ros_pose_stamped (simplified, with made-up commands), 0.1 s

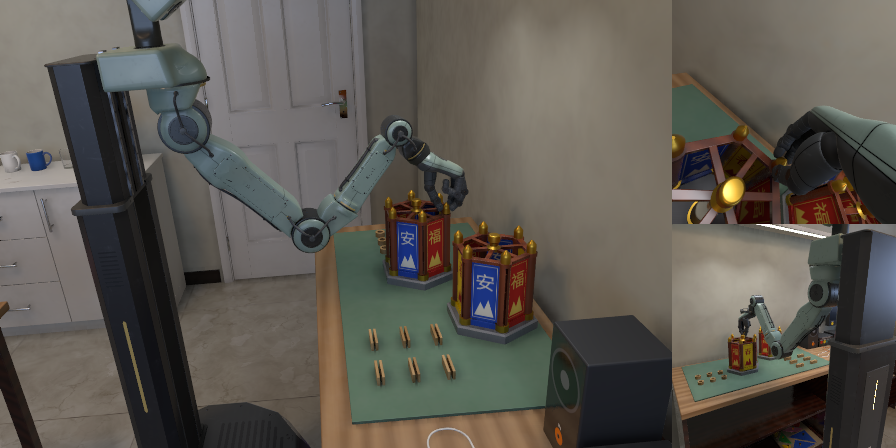R 722 90 232, 6 -1 -100, 99 11 6, 11, tips 20 41 148, 31 70 149, 8 72 150, -13 51 67. Base. Camera 394 -1309 774, 2 93 -38, 100 -5 -7
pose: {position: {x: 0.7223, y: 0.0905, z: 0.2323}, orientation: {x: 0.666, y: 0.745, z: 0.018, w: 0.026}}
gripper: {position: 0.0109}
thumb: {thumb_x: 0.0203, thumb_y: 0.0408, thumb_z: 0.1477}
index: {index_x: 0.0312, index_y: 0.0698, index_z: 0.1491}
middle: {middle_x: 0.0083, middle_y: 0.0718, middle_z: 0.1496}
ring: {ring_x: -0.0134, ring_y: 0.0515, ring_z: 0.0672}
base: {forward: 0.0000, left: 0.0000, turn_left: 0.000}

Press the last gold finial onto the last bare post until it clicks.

pose: {position: {x: 0.7223, y: 0.0903, z: 0.2298}, orientation: {x: 0.666, y: 0.745, z: 0.018, w: 0.026}}
gripper: {position: 0.0000}
thumb: {thumb_x: 0.0217, thumb_y: 0.0688, thumb_z: 0.1364}
index: {index_x: 0.0285, index_y: 0.0570, index_z: 0.1441}
middle: {middle_x: 0.0071, middle_y: 0.0552, middle_z: 0.1411}
ring: {ring_x: -0.0134, ring_y: 0.0507, ring_z: 0.0676}
base: {forward: 0.0000, left: 0.0000, turn_left: 0.001}
